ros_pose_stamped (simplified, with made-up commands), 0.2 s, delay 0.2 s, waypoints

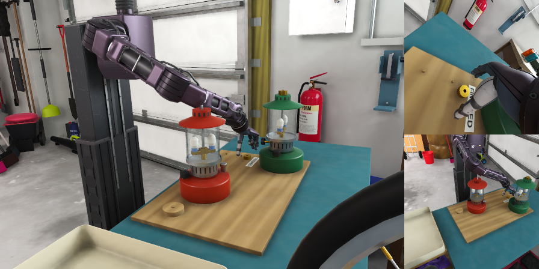R 461 147 868, 0 0 -100, 32 95 0, 81, tips 13 -10 103, 20 89 104, 5 89 106, -8 33 55, -18 33 50. Base. Camera 870 -968 1281, -46 84 -28, 88 47 -4
pose: {position: {x: 0.4612, y: 0.1475, z: 0.8677}, orientation: {x: 0.164, y: 0.986, z: 0.001, w: 0.001}}
gripper: {position: 0.0806}
thumb: {thumb_x: 0.0131, thumb_y: -0.0100, thumb_z: 0.1034}
index: {index_x: 0.0202, index_y: 0.0889, index_z: 0.1040}
middle: {middle_x: 0.0054, middle_y: 0.0891, middle_z: 0.1055}
ring: {ring_x: -0.0085, ring_y: 0.0334, ring_z: 0.0555}
little: {little_x: -0.0180, little_y: 0.0329, little_z: 0.0502}
base: {forward: 0.0000, left: 0.0000, turn_left: 0.000}

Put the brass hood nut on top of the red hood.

pose: {position: {x: 0.4638, y: 0.1476, z: 0.8460}, orientation: {x: 0.164, y: 0.986, z: 0.000, w: 0.001}}
gripper: {position: 0.0492}
thumb: {thumb_x: 0.0122, thumb_y: 0.0089, thumb_z: 0.1045}
index: {index_x: 0.0202, index_y: 0.0707, index_z: 0.1052}
middle: {middle_x: 0.0053, middle_y: 0.0692, middle_z: 0.1049}
ring: {ring_x: -0.0085, ring_y: 0.0335, ring_z: 0.0546}
little: {little_x: -0.0178, little_y: 0.0329, little_z: 0.0502}
base: {forward: -0.0004, left: 0.0004, turn_left: 0.000}
